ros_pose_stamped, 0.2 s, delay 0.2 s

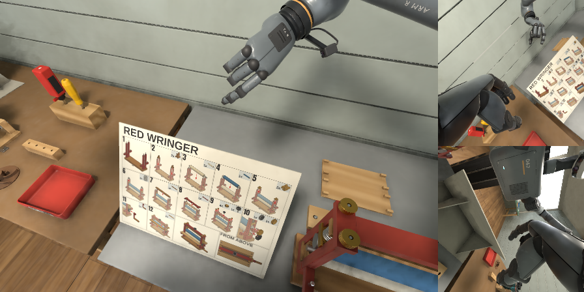R 494 -29 363, 21 66 -72, -91 40 10, 49, tips 16 2 124, 28 90 125, 6 44 75, -13 40 67. L 375 351 448, 1 0 -100, -82 57 -1, 37, tips 17 -20 124, 26 -74 125, 6 -74 125, -13 -40 67. Base. Head 0 50. Camera 127 0 611, 64 0 -77, 0 -100 0
right_pose: {position: {x: 0.4943, y: -0.0293, z: 0.3629}, orientation: {x: -0.491, y: 0.788, z: 0.240, w: 0.282}}
right_gripper: {position: 0.0486}
right_thumb: {thumb_x: 0.0162, thumb_y: 0.0019, thumb_z: 0.1237}
right_index: {index_x: 0.0275, index_y: 0.0903, index_z: 0.1249}
right_middle: {middle_x: 0.0056, middle_y: 0.0437, middle_z: 0.0748}
right_ring: {ring_x: -0.0131, ring_y: 0.0404, ring_z: 0.0667}
left_pose: {position: {x: 0.3754, y: 0.3508, z: 0.4476}, orientation: {x: -0.462, y: 0.887, z: -0.005, w: 0.004}}
left_gripper: {position: 0.0373}
left_thumb: {thumb_x: 0.0169, thumb_y: -0.0201, thumb_z: 0.1239}
left_index: {index_x: 0.0260, index_y: -0.0738, index_z: 0.1251}
left_middle: {middle_x: 0.0056, middle_y: -0.0739, middle_z: 0.1245}
left_ring: {ring_x: -0.0131, ring_y: -0.0400, ring_z: 0.0667}
base: {forward: 0.0000, left: 0.0000, turn_left: 0.000}
head: {pan: -0.002, tilt: 0.881}

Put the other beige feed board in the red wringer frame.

right_pose: {position: {x: 0.5010, y: -0.0279, z: 0.3164}, orientation: {x: -0.491, y: 0.788, z: 0.240, w: 0.283}}
right_gripper: {position: 0.0484}
right_thumb: {thumb_x: 0.0163, thumb_y: 0.0023, thumb_z: 0.1236}
right_index: {index_x: 0.0272, index_y: 0.0901, index_z: 0.1246}
right_middle: {middle_x: 0.0056, middle_y: 0.0437, middle_z: 0.0747}
right_ring: {ring_x: -0.0133, ring_y: 0.0404, ring_z: 0.0668}
left_gripper: {position: 0.0374}
left_thumb: {thumb_x: 0.0175, thumb_y: -0.0198, thumb_z: 0.1235}
left_index: {index_x: 0.0258, index_y: -0.0738, index_z: 0.1252}
left_middle: {middle_x: 0.0056, middle_y: -0.0737, middle_z: 0.1245}
left_ring: {ring_x: -0.0132, ring_y: -0.0400, ring_z: 0.0668}
